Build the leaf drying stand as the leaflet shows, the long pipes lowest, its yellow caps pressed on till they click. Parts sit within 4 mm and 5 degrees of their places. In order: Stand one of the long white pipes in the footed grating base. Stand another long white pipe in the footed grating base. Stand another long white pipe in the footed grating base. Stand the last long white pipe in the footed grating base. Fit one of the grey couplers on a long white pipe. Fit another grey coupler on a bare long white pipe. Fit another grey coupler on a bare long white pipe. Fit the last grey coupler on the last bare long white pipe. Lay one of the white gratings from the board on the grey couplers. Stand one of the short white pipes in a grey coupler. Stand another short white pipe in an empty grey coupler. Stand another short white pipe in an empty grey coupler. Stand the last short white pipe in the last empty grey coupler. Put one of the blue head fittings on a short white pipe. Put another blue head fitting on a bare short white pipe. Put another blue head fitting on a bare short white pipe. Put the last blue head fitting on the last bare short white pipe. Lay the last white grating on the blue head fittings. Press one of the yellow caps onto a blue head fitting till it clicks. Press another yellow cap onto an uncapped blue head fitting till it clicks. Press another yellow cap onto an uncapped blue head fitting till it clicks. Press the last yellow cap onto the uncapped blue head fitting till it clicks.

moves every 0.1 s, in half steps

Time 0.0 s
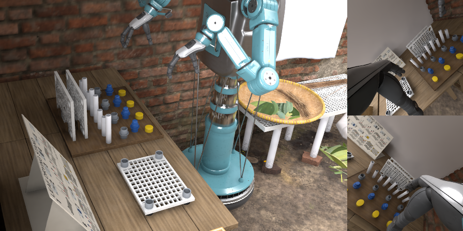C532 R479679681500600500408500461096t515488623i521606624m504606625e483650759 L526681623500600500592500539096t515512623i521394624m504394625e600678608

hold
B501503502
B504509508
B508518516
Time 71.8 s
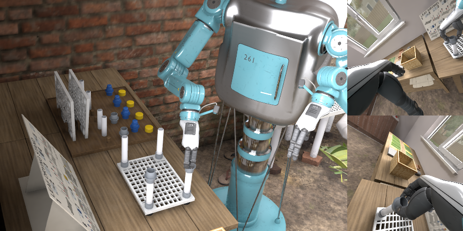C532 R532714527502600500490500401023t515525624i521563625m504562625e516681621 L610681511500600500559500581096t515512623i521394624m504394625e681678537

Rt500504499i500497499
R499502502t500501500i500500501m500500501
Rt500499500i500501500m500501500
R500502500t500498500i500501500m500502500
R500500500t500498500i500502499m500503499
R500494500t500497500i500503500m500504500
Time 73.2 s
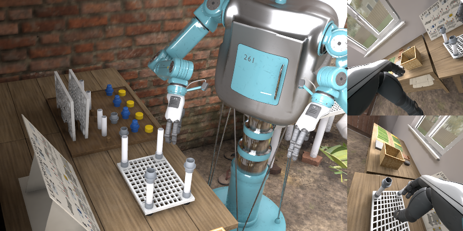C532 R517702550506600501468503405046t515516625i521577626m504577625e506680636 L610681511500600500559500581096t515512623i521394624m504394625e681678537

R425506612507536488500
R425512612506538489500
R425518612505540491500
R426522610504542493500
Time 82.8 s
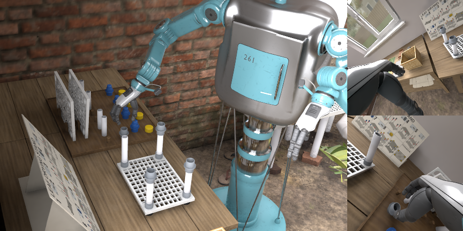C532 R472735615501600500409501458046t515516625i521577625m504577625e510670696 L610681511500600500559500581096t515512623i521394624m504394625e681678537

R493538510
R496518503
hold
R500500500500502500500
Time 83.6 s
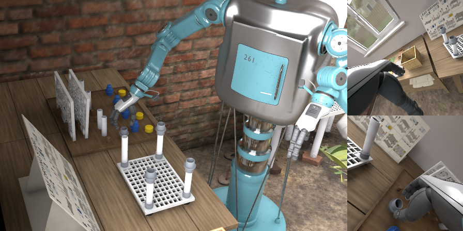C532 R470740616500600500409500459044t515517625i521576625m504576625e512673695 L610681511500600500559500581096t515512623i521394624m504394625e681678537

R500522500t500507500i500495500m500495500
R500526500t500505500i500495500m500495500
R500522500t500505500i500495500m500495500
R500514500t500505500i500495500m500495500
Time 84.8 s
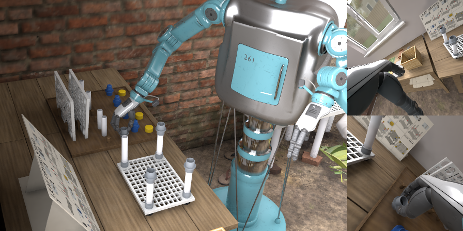C532 R470746616500600500409500459022t515528625i521566626m504565625e514675693 L610681511500600500559500581096t515512623i521394624m504394625e681678537

R501482498500498500500m500498499
R501462494500496500500
R502438483500490500500
R504418463500484500500i499494498e460464495
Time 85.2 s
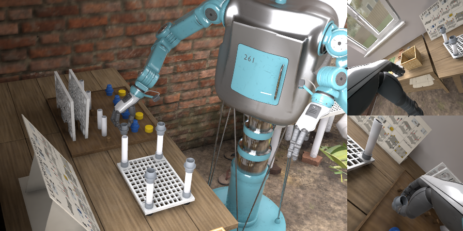C532 R471738615500600500410500456022t515528624i522566626m504564625e511672695 L610681511500600500559500581096t515512623i521394624m504394625e681678537

R506406442500480500500e450466478
R508404425501474498500t501508498e453476461
R510406417501472498500
R510412413500470500500t501509498
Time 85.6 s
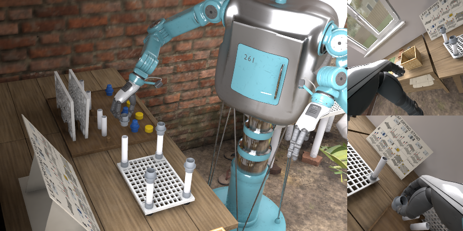C532 R472718600501600500419501441022t515528624i521566625m504564625e502667687 L610681511500600500559500581096t515512623i521394624m504394625e681678537

R509418405500470500500i500493498
R509430398498472499500
R511448390499474497500
R511472397500478500500m500499500
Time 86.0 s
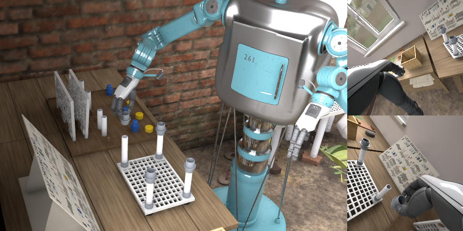C532 R474704579501600501433501426021t515529624i521567625m504563625e496670669 L610681511500600500559500581096t515512623i521394624m504394625e681678537

R508498412500482500500
R506518438498488499500
R503526468
R500522491
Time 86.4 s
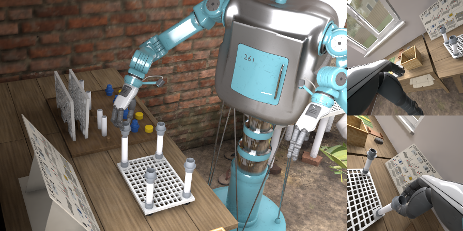C532 R475706565501600501441502420021t515529624i521567625m504562625e496673655 L610681511500600500559500581096t515512623i521394624m504394625e681678537

R500512500
hold
hold
hold
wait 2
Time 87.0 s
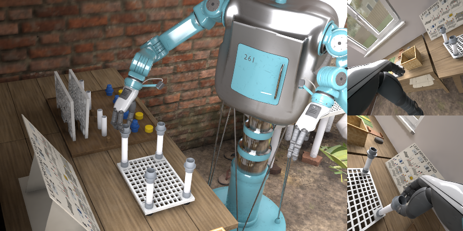C532 R475707565501600500440501420021t515529624i521567625m504562625e497673656 L610681511500600500559500581096t515512623i521394624m504394625e681678537

R496502503493500496500
R494504503489500492500
R495508504
R499510502496500498500
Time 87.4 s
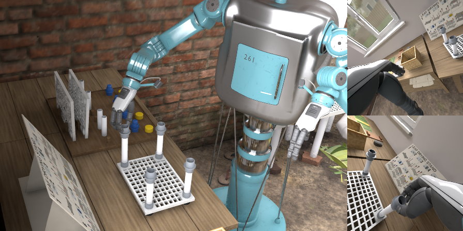C532 R475708565505600495440499420021t515529624i521567625m504562625e497674658 L610681511500600500559500581096t515512623i521394624m504394625e681678537

R500512500
R500512500
R500512500
R500512500
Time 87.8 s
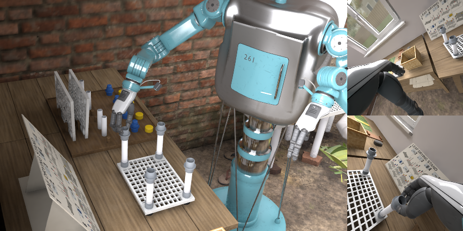C532 R475711565505600495440499420021t515529624i521567625m504562625e498674659 L610681511500600500559500581096t515512623i521394624m504394625e681678537

R500512500
R500512500
R500512500
R500510500
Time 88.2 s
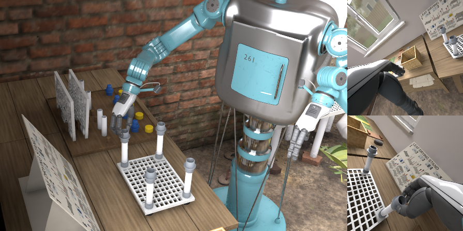C532 R475713565505600495440499420021t515529624i521566625m504562625e499675659 L610681511500600500559500581096t515512623i521394624m504394625e681678537

R500506500t503508499
hold
hold
R500504500t501504499i500496499
Rt499500500i500499500
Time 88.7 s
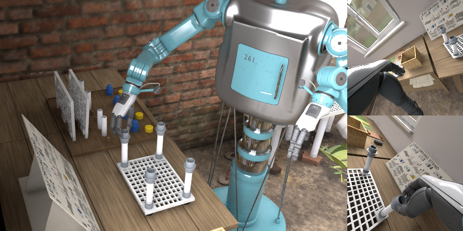C532 R475714565505600494440498420021t515529625i522567625m504562625e499675659 L610681511500600500559500581096t515512623i521394624m504394625e681678537

R500502500t500499500i500501500m500501500
Rt500498500i500502500m500502500
R500498500t500498500i500502500m500503500
R500494500t500497500i500503500m500504500
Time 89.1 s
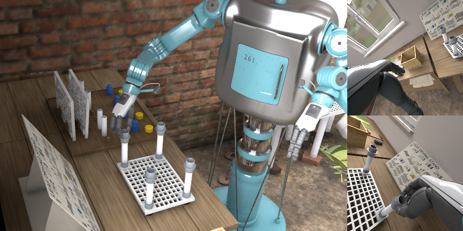C532 R475714565505600495440499420026t515526625i522569625m504565625e499675659 L610681511500600500559500581096t515512623i521394624m504394625e681678537

R500482500t500493500i500507500m500510501
R497468505500502500500i500505500
R482448525497506501500
R465436549495510502500m500502500
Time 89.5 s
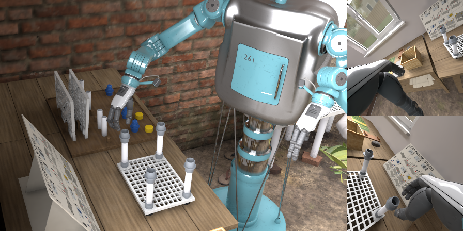C532 R472705569504600493438497422039t515520625i522574625m504574626e497673661 L610681511500600500559500581096t515512623i521394624m504394625e681678537

R446438580490516502500i499500500
R433450600487518502500
R426462610485520503500
R425470612484522505500
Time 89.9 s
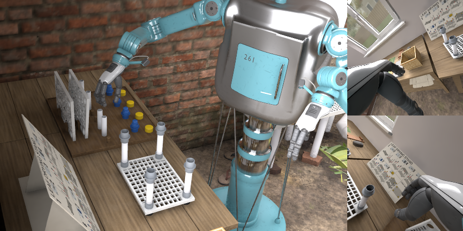C532 R458695590500598483428488432040t515519625i521575625m504574625e495662682 L610681511500600500559500581096t515512623i521394624m504394625e681678537

R425478612490522506500
R423488611499524506500
R421498610506524506500
R421508610513524505500
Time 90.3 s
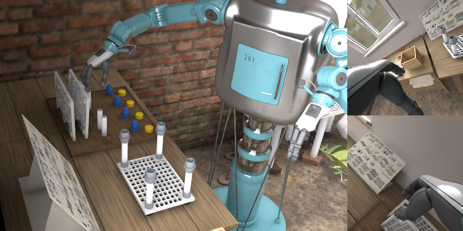C532 R442693613493598482418484445040t515519625i521575625m504574625e500652698 L610681511500600500559500581096t515512623i521394624m504394625e681678537

R420518612517524502500
R422526608518522500500
R433540596513518500500
R444548579508514502500
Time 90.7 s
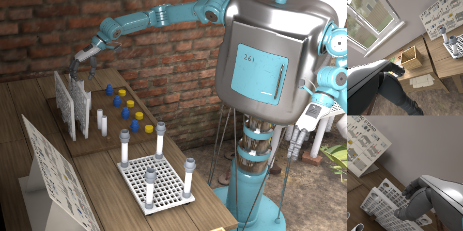C532 R427699635491599493411489455040t515519625i521575625m504574625e503653701 L610681511500600500559500581096t515512623i521394624m504394625e681678537

R464546551505508503500
R482536525504504502500
R496522507
hold
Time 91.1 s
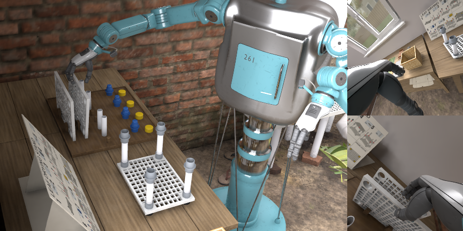C532 R423705640490599495410488458040t515519625i521575625m504574625e504655701 L610681511500600500559500581096t515512623i521394624m504394625e681678537

hold
hold
R500516500t500506500i500495500m500495500
R498534499
R496554498t500506500i500495500m500495500
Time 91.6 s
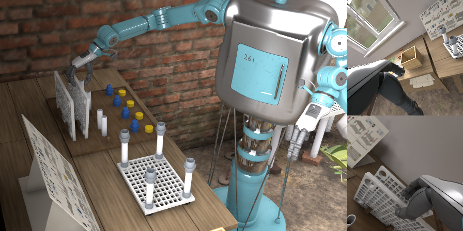C532 R423709640490599495410489457032t515523625i521571625m504570625e504656701 L610681511500600500559500581096t515512623i521394624m504394625e681678537

R495568497t500505500i500495500m500495500
R495576497t500504499i500498500m500499500
R495574497t501508498i500495499m500497499
R496558498t500501500i500499500m500499500
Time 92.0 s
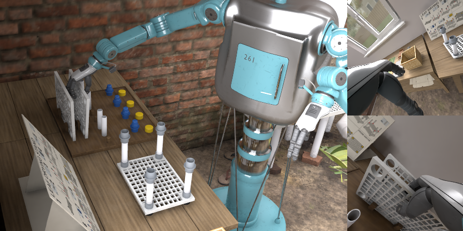C532 R422724639490599495410489458022t515530624i521566625m504567625e504662696 L610681511500600500559500581096t515512623i521394624m504394625e681678537

R498542499t500503499i500497499m500498499
R499522502t500497500i501500500m500499500
Rt500498500
R500500500t500497501i500501501m500500501
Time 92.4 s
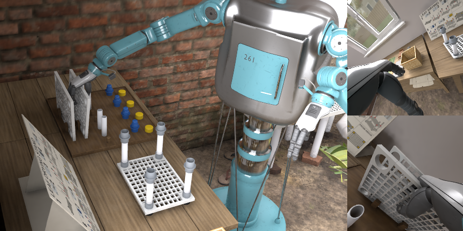C532 R422729639489599495410488457020t515530624i521565625m504565625e505665694 L610681511500600500559500581096t515512623i521394624m504394625e681678537

hold
hold
hold
Re511522492
Re522542484
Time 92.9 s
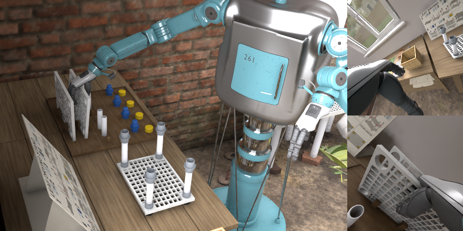C532 R422729639490599495410488458022t515528624i521565626m504565626e505667693 L610681511500600500559500581096t515512623i521394624m504394625e681678537

Re525546479
Re518534483
hold
hold
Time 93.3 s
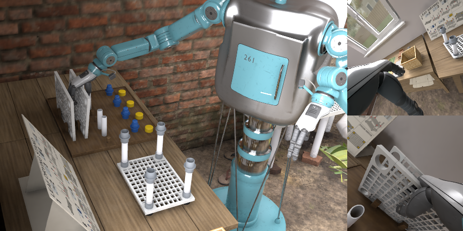C532 R422729639490599495410488458022t515528624i521565626m504565626e509674690 L610681511500600500559500581096t515512623i521394624m504394625e681678537

hold
Rt500506500i500494500m500494500
R499500502
R501488503t500505500i500493500m500494500
R504468502t500505500i500493500m500494500
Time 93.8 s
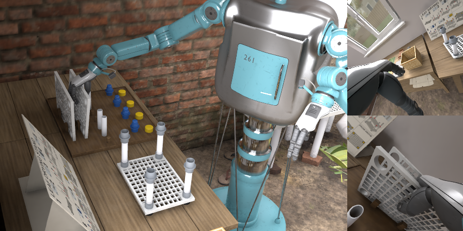C532 R422727640489599495410489458010t515534625i521559626m504559626e509673690 L610681511500600500559500581096t515512623i521394624m504394625e681678537

R505438503t500504500i500493500m500494500
R508412502500498500500t500505500i500493499m500494499
R512398502507492504500t500502499i500496498m500498498
R520396497514484507500t500506498i500495498m500498498
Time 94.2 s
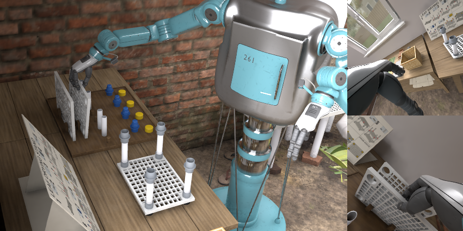C532 R424710640488599498412488454006t515535625i521555626m504555626e508667696 L610681511500600500559500581096t515512623i521394624m504394625e681678537

R541398483522474514500t501509497i499492497m500497498
R563402466528466524500t501513496
R585422446533462531500i499492497
R600444431535460537500m500496498
